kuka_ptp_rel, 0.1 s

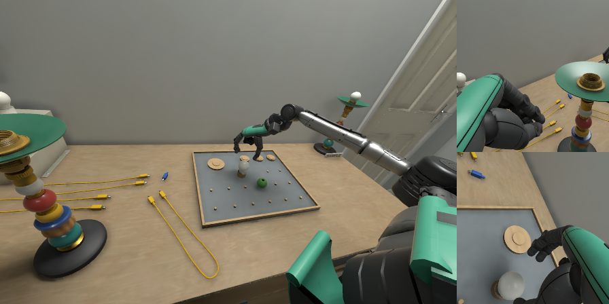R joints 123 98 -108 99 100 -57 -20, 492 -488 126, 0 0 -100, 95 32 0, 59, tips 15 10 124, 24 84 125, 7 84 125, -10 40 66, -21 39 60. L joints 76 47 -24 81 108 -87 -4, 565 208 319, -23 -57 -79, -73 63 -25, 0, tips 14 -43 124, 22 -51 126, 4 -52 125, -12 -51 122, -28 -53 109. Torso joints 161. Base. Head -41 24. Camera 175 -61 470, 58 -60 -56, -64 -76 15

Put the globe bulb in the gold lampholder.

R: PTP_REL {A1 -0.24, A2 0.08, A3 -0.12, A4 0.03, A5 0.04, A6 0.35, A7 -0.15}
